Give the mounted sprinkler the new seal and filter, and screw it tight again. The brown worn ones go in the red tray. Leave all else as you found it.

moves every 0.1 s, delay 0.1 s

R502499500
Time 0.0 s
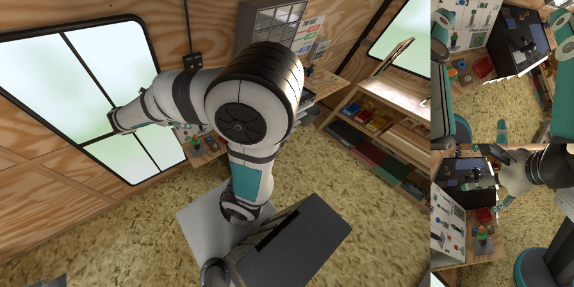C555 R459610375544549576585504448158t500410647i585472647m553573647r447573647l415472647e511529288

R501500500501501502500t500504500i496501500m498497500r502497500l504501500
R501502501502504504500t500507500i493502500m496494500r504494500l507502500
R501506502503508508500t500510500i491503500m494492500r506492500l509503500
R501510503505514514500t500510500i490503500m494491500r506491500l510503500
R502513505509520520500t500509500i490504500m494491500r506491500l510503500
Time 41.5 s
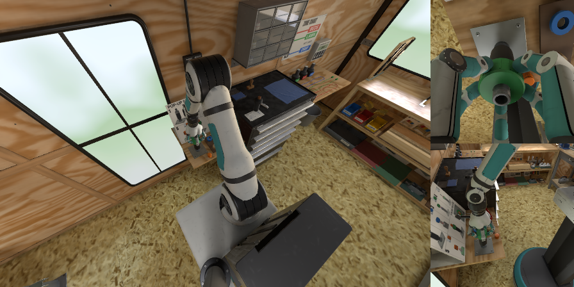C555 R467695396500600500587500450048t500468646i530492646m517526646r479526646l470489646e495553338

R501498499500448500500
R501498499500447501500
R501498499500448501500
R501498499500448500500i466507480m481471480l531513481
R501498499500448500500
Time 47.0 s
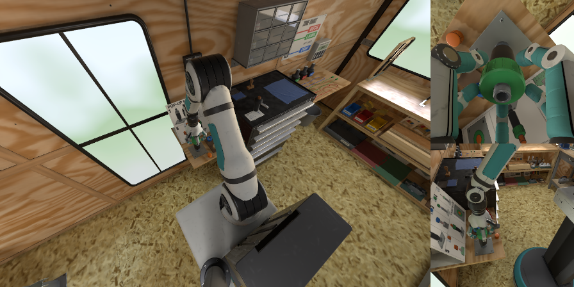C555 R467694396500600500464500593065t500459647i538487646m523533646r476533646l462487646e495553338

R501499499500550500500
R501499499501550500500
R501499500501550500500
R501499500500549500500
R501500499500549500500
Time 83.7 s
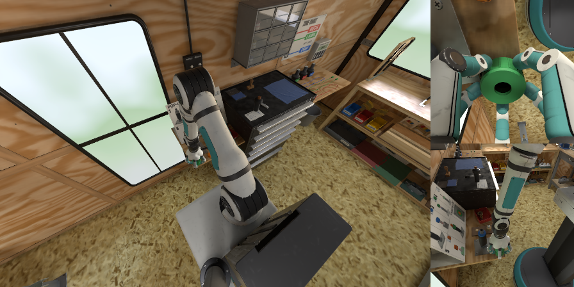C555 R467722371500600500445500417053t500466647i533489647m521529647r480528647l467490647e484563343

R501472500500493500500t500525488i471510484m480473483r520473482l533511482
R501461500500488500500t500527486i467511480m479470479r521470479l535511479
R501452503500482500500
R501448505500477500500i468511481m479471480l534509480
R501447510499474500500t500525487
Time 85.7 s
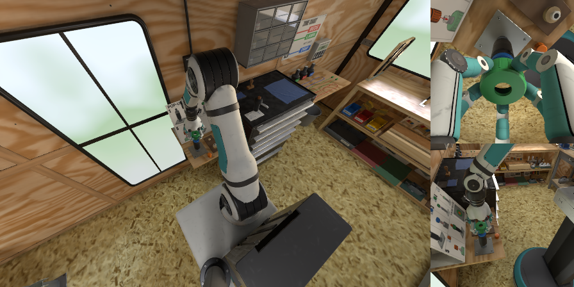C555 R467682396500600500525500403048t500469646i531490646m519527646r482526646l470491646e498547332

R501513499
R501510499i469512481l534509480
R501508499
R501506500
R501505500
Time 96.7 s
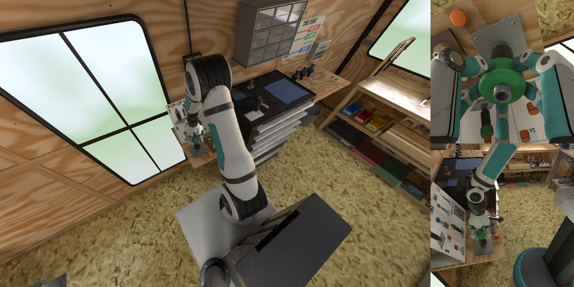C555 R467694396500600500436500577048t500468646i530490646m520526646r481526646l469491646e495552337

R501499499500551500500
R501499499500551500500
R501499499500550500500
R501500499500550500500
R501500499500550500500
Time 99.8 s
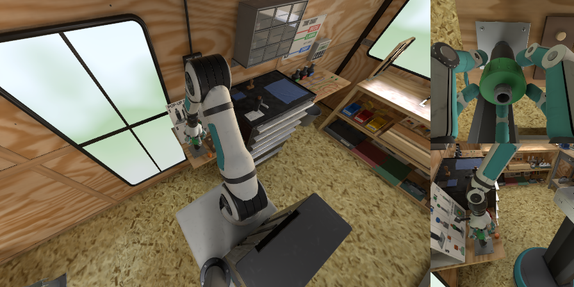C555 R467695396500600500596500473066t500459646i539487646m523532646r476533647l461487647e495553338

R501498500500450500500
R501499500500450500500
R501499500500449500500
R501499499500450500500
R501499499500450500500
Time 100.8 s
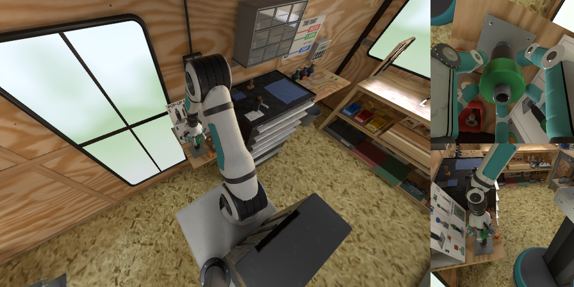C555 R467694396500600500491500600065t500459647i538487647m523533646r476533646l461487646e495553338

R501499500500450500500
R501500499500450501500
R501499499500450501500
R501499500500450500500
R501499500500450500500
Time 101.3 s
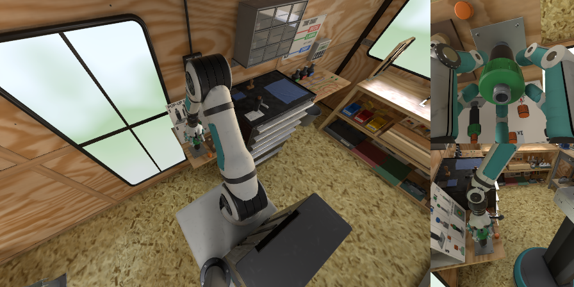C555 R467694396500600500413500550065t500459647i538487647m523533646r476533646l461487646e495553338

R501499499500450500500
R501499499500449500500
R501499499500449500500
R501499500500450500500
R501499500500450500500
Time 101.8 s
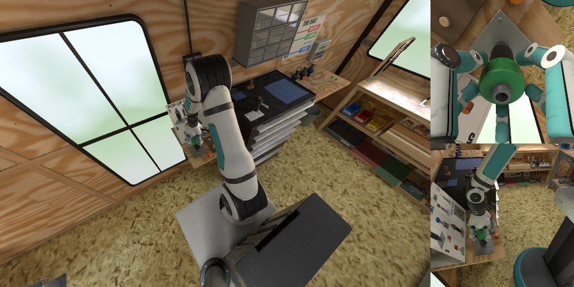C555 R467694396500600500410500457065t500459647i538487647m523533646r476533646l461487646e495553338

R501499499500450500500
R501499499500450501500
R501499499500450501500
R501499500500455500500
R501499500500463500500
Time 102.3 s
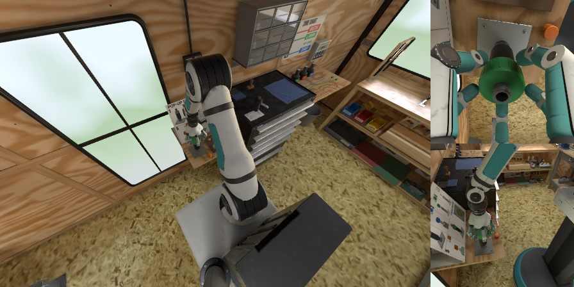C555 R467694396500600500483500401065t500459647i538487647m523533646r476533646l461487646e495553338

R501499499500476500500
hold
hold
Rt500501500i499501500
Rt500504500i496502500m498497500r503497500l503501500
Rt500505500i495502500m498496500l504501500
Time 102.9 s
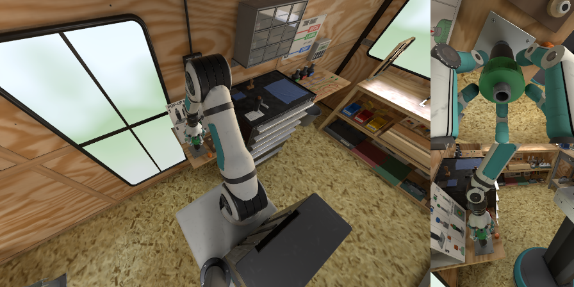C555 R467694396500600500512500401065t500460647i538487647m523533646r476533646l461487646e495553338

Rt500505500i495502500r503497500
Rt500505500i495502500m498496500r503496500l504501500
Rt500505500i495502500m498497500l504502500
Rt500500499i495502500m497497500r503496500l504502500
Rt500499499i500500499m500501500r503496500l504502500
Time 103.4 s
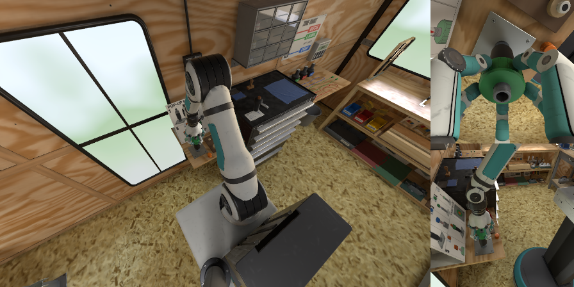C555 R467694396500600500511500401053t500466647i532490647m520528647r480528647l467489646e495553338

Rt500504499i495501498m498498499r502497499l503501499
Rt500515495i482506492m490486493r510486493l516505493
R501500500t500524490i469510484m482476485r517476484l528509485
Rt500527487i464512479m480472481r520472480l533511481
Rr520472480
R501499499500509500500i466511479
R501499499500523500500l532509481
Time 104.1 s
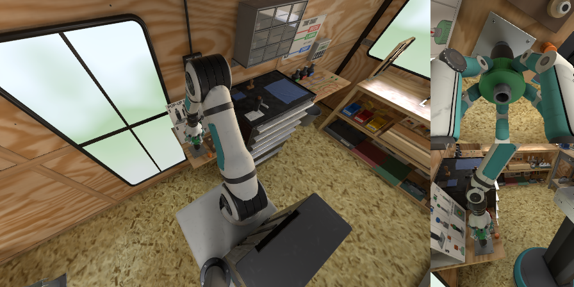C555 R467694396500600500511500401048t500468646i530491646m518527645r481526646l469491646e495553338

R501499499500536500500
R501499499500546500500
R501499499500550500500
R501499499500551500500
R501499499500551500500
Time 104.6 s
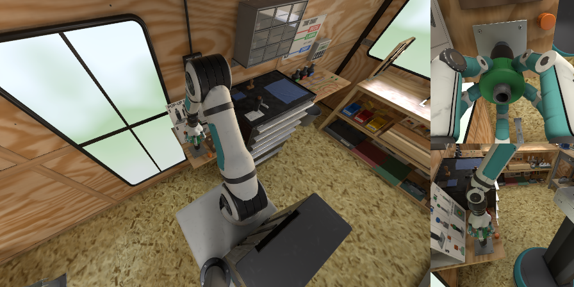C555 R467694396500600500444500417048t500468646i530490646m518527645r481526646l469491646e495553338

R501499499500551500500
R501499499500552500500
R501500499500552500500
R501500499500551500500
R501499499500551500500
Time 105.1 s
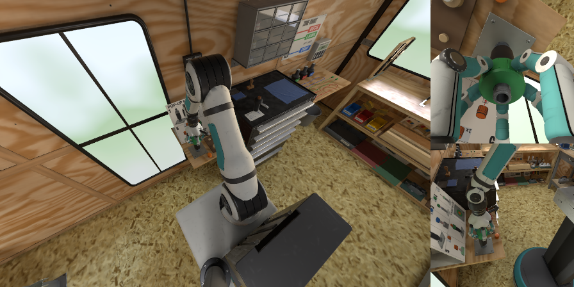C555 R467695396500600500400500500048t500468646i530490646m518527645r481526646l469491646e495553338

R501500499500551500500
R501500499500551500500
R501500499500551500500
R501500499500551500500
R501500499500551500500
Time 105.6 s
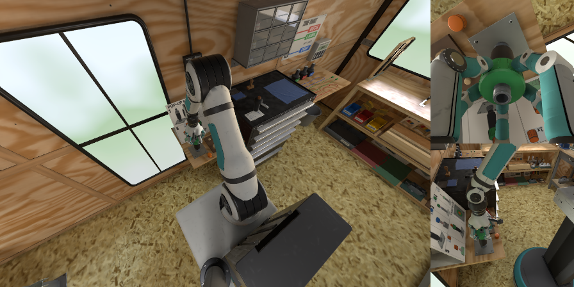C555 R467695396500600500444500583048t500468646i530491646m518527645r481526646l469491645e495553338

R501500499500551500500t500526487i467512480m482472482l532508482
R501500499500551500500
R501500499500551499500
R501500499500551499500
R501500499500551500500
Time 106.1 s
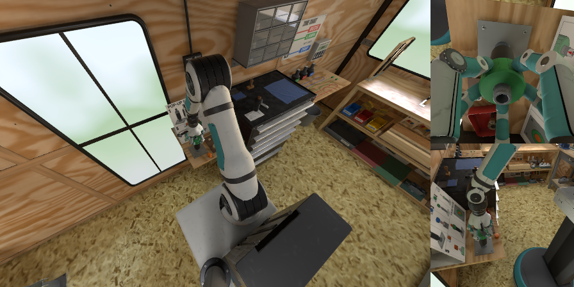C555 R467695396500600500537500593048t500468646i530491646m518527645r482526646l469491646e495553338

R501500499500551500500
R501500499500551500500
R501500499500551500500
R501500499500549500500
R501500499500544500500
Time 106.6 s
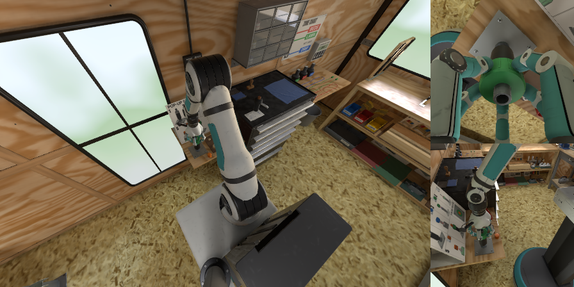C555 R467695396500600500598500521048t500468646i530491646m518527645r482526646l469491646e495553338

R501500499500536500500
R501500499500528500500
R501500500500522500500t500526486i467516479m479474482r516470482l532505483
R501500500499518500500i467518479m476476482r513469482l531502483
R501500501499512500500i467520479m474477482r510468482l531500484
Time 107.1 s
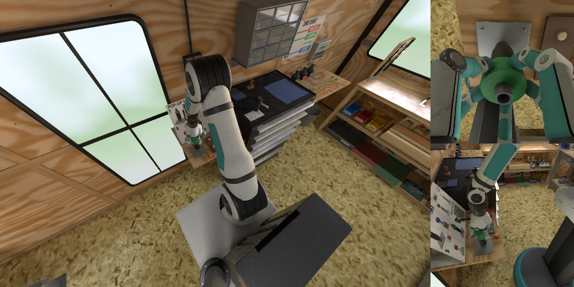C555 R467695396500600501592500460048t500468646i530486646m523524645r487528645l470495645e495553338

R502500501500507500500i468522479m473478482l531498484
R502500501500504500500i468523479m472478482r509467482l532497484
Rr508467482l532496483
Rt500525487i468522479m473478482r509468482l532497484
Rt500512495i483509493m487488494r506485494l515501494
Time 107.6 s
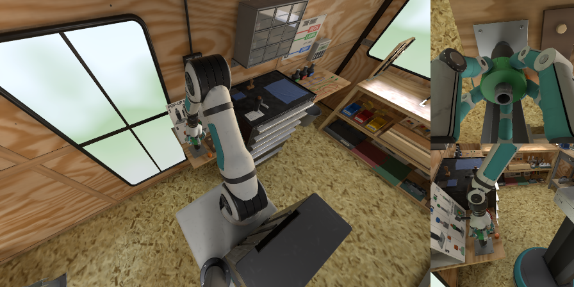C555 R467695396500600501588500453048t500469646i530486646m523524645r487528645l470495645e495553338

R501500501499505500500t500500499i499500500m500499500r501500500l500501500
Rt500499500i501500500m501500500r500501500l499500500
R502500500m500501500
Rt500499500i501501500r499499500l501498500
R501499500i502501500m500502500r499500500l500498500
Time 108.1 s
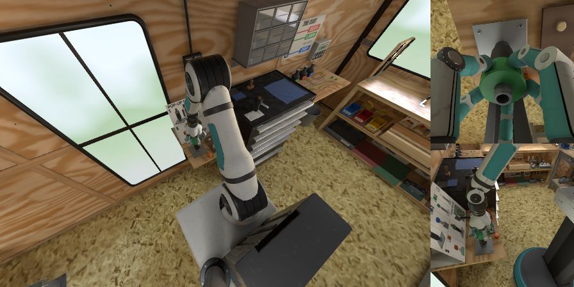C555 R467695396500600500587500450052t500466646i532484647m525524646r487531646l467496646e495553338

R501493500t500495500i506500500m502505500r495504500l496496500
R501484500t500493500i508502500m501508500r491505500l494493500
R503477500500499500500i506502500m500507500r491503500l494492500
R505473501500496500500t500497500i503502500m498504501r494501501l497495501
R514479502500492500500r497499501
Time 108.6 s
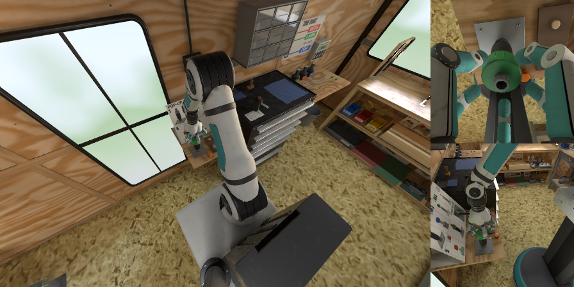C555 R467689396500600500587500450065t500459646i538486647m526531646r479534646l462490646e496550335

R525490504500488500500i500501500
R536503506500483500500
R543513507500477500500
R545522507500474500500
R542530506500472500500
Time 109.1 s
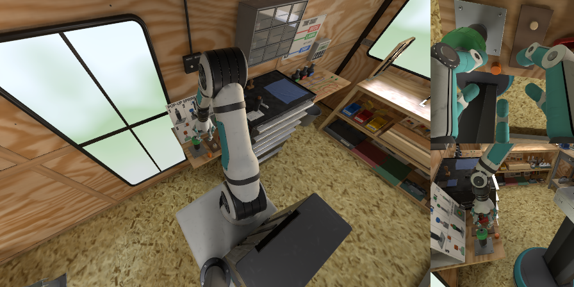C555 R484688399500600500598500481066t500459646i539487647m524533647r476533647l461488647e504547335

R534535505500473500500
R524539504500477500500
R514536502501483500500
R507528500501489500500
R503516499501495500500
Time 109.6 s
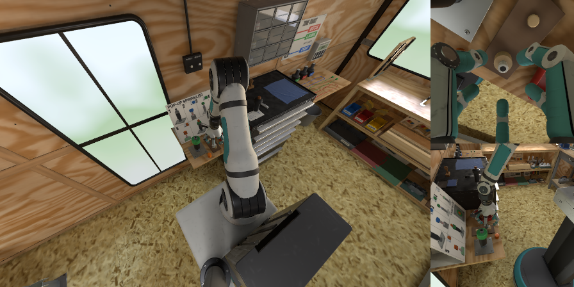C555 R498708401500600500597500523066t500459646i539487647m524533647r476533647l461488647e509558347

R501506499
hold
R500499499500500500500
Rm499500500r500499500
R500500499t500503500i496501500m497497500r502496500l504501500
R500502499t500504500i495502500m497496500r503495500l505501500
R501503499t500504500i495502500m497496500l505501500
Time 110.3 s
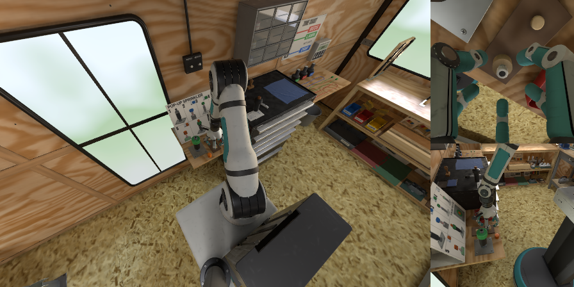C555 R498711401500600500597500525064t500459646i539487647m523532647r477532647l461488647e508561350

R501504500t500504500i495502500m497495500r503496500l505501500
R501504500t500504500i495502500m497496500r503496500l505502500
R500504499t500504500i495501500m497496500r503496500l505502500
R500504499t500504501i495501500m497496500r503496500l505502500
R501504499t500504501i495501500m497496500r503495500l505502500
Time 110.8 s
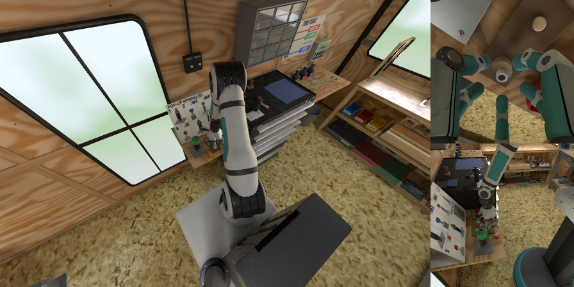C555 R498713401500600500597500525050t500466646i531490647m519526647r481526647l469490647e508562351

R501504499t500505500i495502500m497495500r503496500l505501500
R501504499t500506500i495502500m497495500r503495500l505501500
R500504499t500506500i495502500m497495500r504495500l505501500
R500503499t500505500i495502500m496495500r504495500l505502500
Rt500506500i495502500m496495500r504495500l505502500
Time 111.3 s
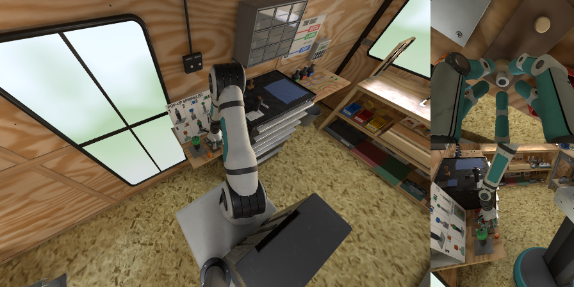C555 R498716401500600500597500525035t500473647i524492647m515520647r485520647l476492647e508564353

R501500500t500506500i494502500m496495500r504495500l505502500
R501500500t500506500i494502500m496495500r504495500l505502500
Rt500506500i494502500m496495500r504495500l506502500
Rt500506499i494502499m496495499r504495499l506502499
Rt500506499i494502499m496495499r504495499l506502499
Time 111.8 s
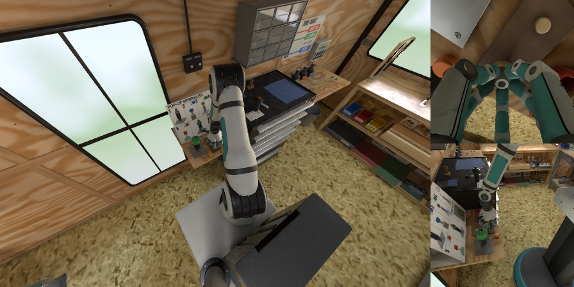C555 R498717401500600500597500525017t500482647i517495647m510513647r491513647l483494647e508565353

Rt500501499i494502499m499498499r501498499l506502499
Rt500504498i494502497m496494496r504494496l505502497
Rt500509495i488503493m492489492r508488492l512504493
Rt500514492i482505487m488484487r512484487l518505488
Rr512484488
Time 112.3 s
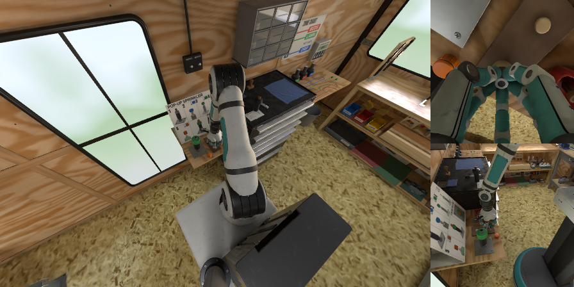C555 R498717401500600500597500525012t500484647i514496647m508511647r492511647l486496647e508565353

R500496499
R500491499i483505489m489485489
R500486499500499500500
R500483499500497500500m490485489l517506489
R495479498500490500500
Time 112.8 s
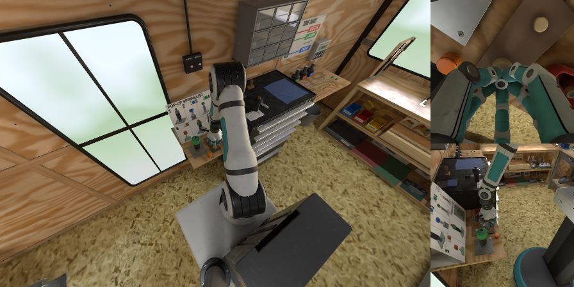C555 R498714401500600500597500525011t500485646i513496646m507510646r493510647l486496646e508562351

R488473497500479500500
R482469497500469500500
R479469495500462500500
R478470495500459500500
R477471496500458500500
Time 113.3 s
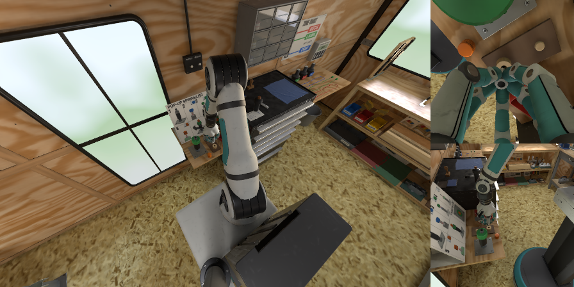C555 R491699400500600500576500566011t500485646i513496646m507510646r493510647l486496646e506553342

R477473496499458500500
R478474495499458500500
R477473495500458500500
R475473495500459500500
R475477495499464500500
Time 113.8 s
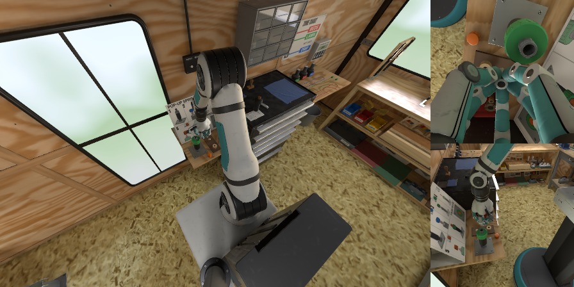C555 R478684398500600500505499600011t500485646i513496646m507510646r493510647l487496646e502546333

R477482496499472501500r511485489l518505489
R483491497500481501500
R491501498500488500500
R497505499500494500500
hold
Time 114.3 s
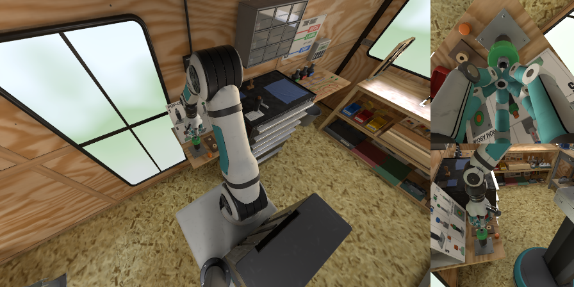C555 R467677396500600500458500591011t500485646i513496646m507510646r493510647l487496646e499545329

R501500499
hold
hold
R501501500
R501505500
R501506500
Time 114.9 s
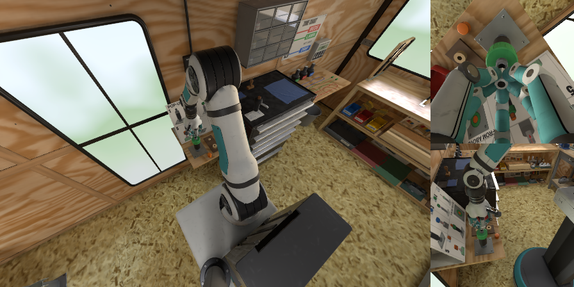C555 R467678396500600500457500590011t500485646i513496646m507510646r493510647l487496646e499545330

R501506500
R501506500
R501508499
R501510499
R501511499
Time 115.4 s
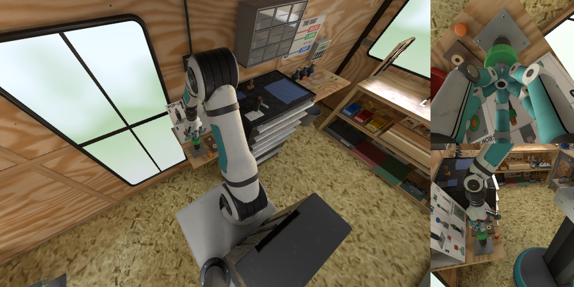C555 R467682396500600500457500590011t500485646i513496646m507510646r493510647l487496646e498547332

R501509500
R501506500
R501503499i483504490m490486490
hold
hold
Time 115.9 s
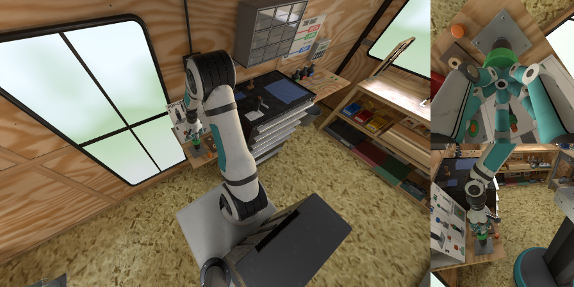C555 R467687396500600500457500590011t500485646i513496646m507510646r493510647l487496646e497549334

Rt500509495i488503493m492490493r507489492l513503492
R501501499500501500500t500503499i496501498m498497498r502497498l504501498
Rt500499500i501500500m501500500r500501500l499500500
hold
R501501499t500499500i501500500m500501500r500501500l499500500
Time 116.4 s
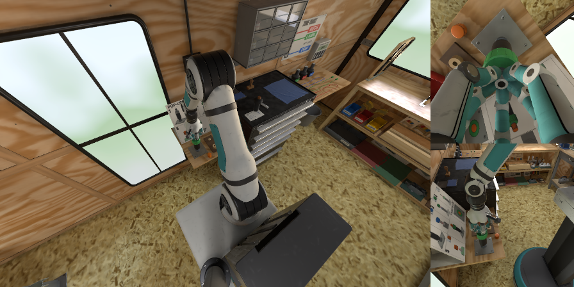C555 R467687396500600501457500591013t500484647i515496647m508511647r492511647l485496647e497549334

R501499499t500499500m500501500r499501500
R501492499499499500500t500497500i503499500m502503500r498503500l497499500
R502485499500497500500t500492499i507497499m506508499r494508499l493497499
R507484496500488500500t500490500i510496500m507510500r493509500l490496500
R513487492500478500500t500489500i511496500m508511500r492510500l489496500
R518493490500468501500t500489501i512496501m507510501r493510501l488496501
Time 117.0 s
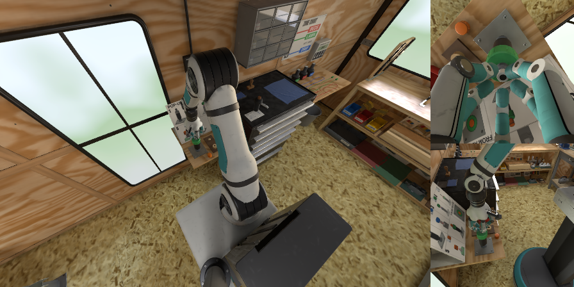C555 R467683396500600500453500588024t500478646i518494646m511515646r489516646l481494646e498546331

R521497489500461500500t500489500i512496500m507509500r493510500l489496500
R521501488500459500500m505507500l491497500
R520504488500458500500t500496500
R519507489500457500500
R518511490500457500500l499500500
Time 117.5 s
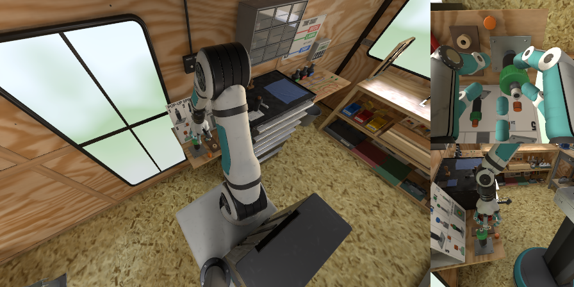C555 R478681390500600500405499533057t500463647i535489646m521529647r479529647l465489646e503542327

R516515491500457500500
R514520491500459499500
R513530492500467499500
R512538493500478500500
R509542494500489500500
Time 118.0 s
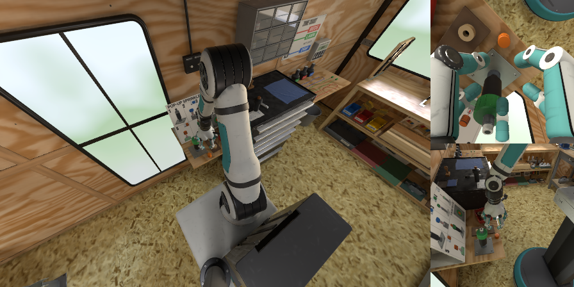C555 R486692385500600500409500458059t500463647i535488646m522530647r478530647l464488646e504545332

R506541496
R503533498
R502523499
R501511499
R501503499
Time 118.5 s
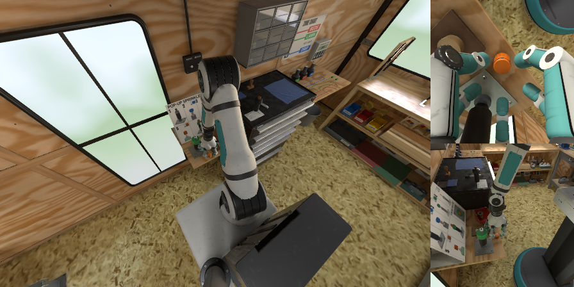C555 R489712383500600500414500450059t500463647i535488646m522530647r478530647l464488646e501556344

hold
hold
R501504500t500502500i499500500m499498500r501498500l501500500
R501510500t500505500i496501500m497496500r503496500l504501500
R501513499t500505500
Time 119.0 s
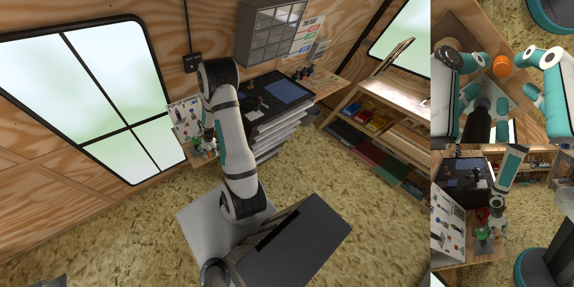C555 R489714383500600500414500450058t500463647i535488646m522530647r479530647l464488646e501557345

R501514499t500505500i496502500m497496500r503496500l504501500
R501514499t500505500i496502500m497496500r503496500l504502500
R501512499t500505500i496502500m497496500r503496500l504502500
R501509500t500505500i496501500m497496500r503496500l504502500
R501506499t500505500i496501500m497496500r503496500l505501500
